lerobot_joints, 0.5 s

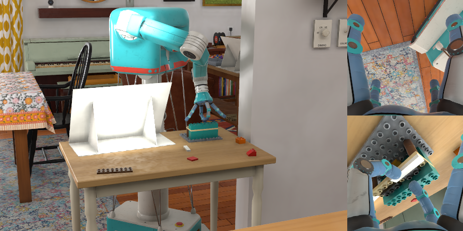R joints 78 17 -109 106 -123 83 -18, 333 -103 815, 28 -30 -91, 63 -66 41, 20, tips 0 -16 111, 93 0 112, 0 17 114, -93 0 112. L joints -38 7 2 47 65 -13 96, -131 349 475, 7 -3 -100, 97 -22 8, 126, tips 0 73 123, 73 0 123, 0 -73 123, -73 0 123. Torso joints 514. Base. Camera 1118 -2085 1339, -42 88 -23, 90 43 0
{"right_j1.pos": 77.9, "right_j2.pos": 17.1, "right_j3.pos": -108.9, "right_j4.pos": 106.1, "right_j5.pos": -123.0, "right_j6.pos": 82.9, "right_j7.pos": -17.6, "right_grip.pos": 16, "right_thumb_x.pos": 0.0, "right_thumb_y.pos": -16.5, "right_thumb_z.pos": 110.7, "right_index_x.pos": 92.6, "right_index_y.pos": 0.0, "right_index_z.pos": 111.7, "right_middle_x.pos": 0.0, "right_middle_y.pos": 17.1, "right_middle_z.pos": 114.0, "right_ring_x.pos": -92.6, "right_ring_y.pos": 0.0, "right_ring_z.pos": 111.8, "left_j1.pos": -38.2, "left_j2.pos": 6.6, "left_j3.pos": 1.6, "left_j4.pos": 46.7, "left_j5.pos": 64.6, "left_j6.pos": -13.4, "left_j7.pos": 96.1, "left_grip.pos": 100, "left_thumb_x.pos": 0.0, "left_thumb_y.pos": 72.7, "left_thumb_z.pos": 123.1, "left_index_x.pos": 72.8, "left_index_y.pos": 0.0, "left_index_z.pos": 123.1, "left_middle_x.pos": 0.0, "left_middle_y.pos": -72.8, "left_middle_z.pos": 123.1, "left_ring_x.pos": -72.8, "left_ring_y.pos": 0.0, "left_ring_z.pos": 123.1, "t1.pos": 513.8, "forward.pos": 0.0, "left.pos": 0.0, "turn_left.pos": 0.0}

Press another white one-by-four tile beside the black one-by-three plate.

{"right_j1.pos": 78.8, "right_j2.pos": 18.0, "right_j3.pos": -108.4, "right_j4.pos": 107.3, "right_j5.pos": -122.5, "right_j6.pos": 83.0, "right_j7.pos": -18.2, "right_grip.pos": 18, "right_thumb_x.pos": 0.0, "right_thumb_y.pos": -18.5, "right_thumb_z.pos": 111.7, "right_index_x.pos": 95.5, "right_index_y.pos": 0.0, "right_index_z.pos": 108.8, "right_middle_x.pos": 0.0, "right_middle_y.pos": 19.2, "right_middle_z.pos": 111.5, "right_ring_x.pos": -93.8, "right_ring_y.pos": 0.0, "right_ring_z.pos": 110.4, "left_j1.pos": -38.2, "left_j2.pos": 6.6, "left_j3.pos": 1.6, "left_j4.pos": 46.7, "left_j5.pos": 64.5, "left_j6.pos": -13.4, "left_j7.pos": 96.2, "left_grip.pos": 100, "left_thumb_x.pos": 0.0, "left_thumb_y.pos": 72.7, "left_thumb_z.pos": 123.1, "left_index_x.pos": 72.8, "left_index_y.pos": 0.0, "left_index_z.pos": 123.1, "left_middle_x.pos": 0.0, "left_middle_y.pos": -72.8, "left_middle_z.pos": 123.1, "left_ring_x.pos": -72.8, "left_ring_y.pos": 0.0, "left_ring_z.pos": 123.1, "t1.pos": 513.9, "forward.pos": 0.0, "left.pos": 0.0, "turn_left.pos": 0.0}
